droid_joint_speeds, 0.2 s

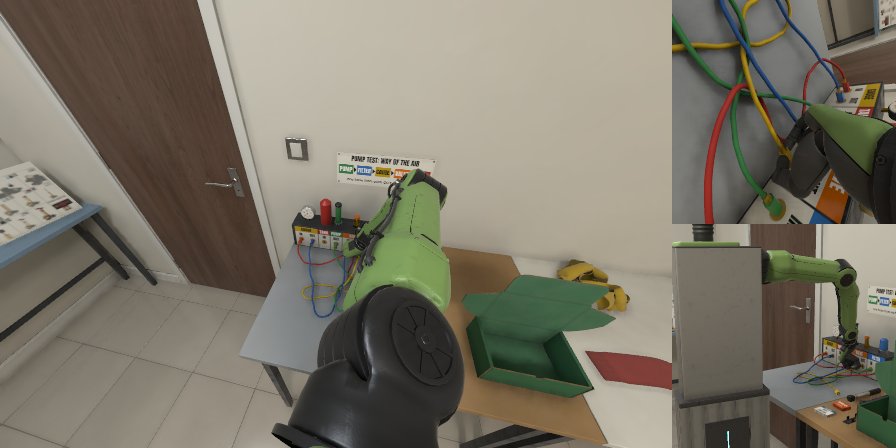R joints -65 87 74 -5 56, 219 -699 34, -22 -58 -79, 91 17 -38, 2, tips 19 35 106, 19 57 108, 6 46 62, -10 43 56. Torso joints 768. Base. Head -69 40. Camera 81 -79 733, 28 -71 -64, -93 -36 0

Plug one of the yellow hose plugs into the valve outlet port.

[0.24, -0.21, -0.28, 0.53, -0.27, 1.00, 0.000, 0.000, 0.000, 0.000, 0.000, 0.000, 0.000, 0.000, 0.000, 0.000, 0.000, 0.000, 0.000, 0.000, 0.000, 0.00, 0.00, 0.00]
